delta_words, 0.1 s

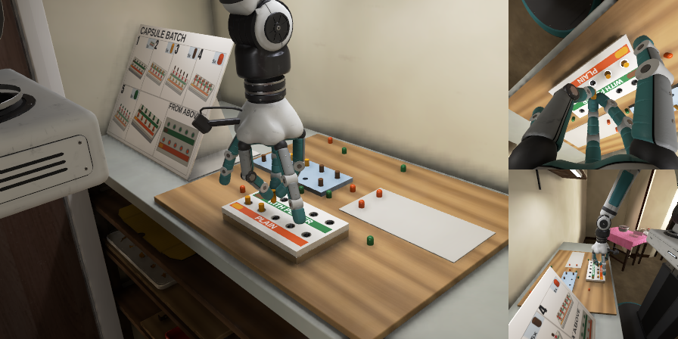R 0 364 717, 0 100 -1, 79 0 61, 5, tips 0 -10 146, 90 -29 145, 7 9 147, -6 8 147, -95 -31 143. Base. Camera 451, -3 41 91, 100 8 0

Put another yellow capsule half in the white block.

R down 3 close 5t500507496i500500500m495494496r505494496l500500500 B500500500
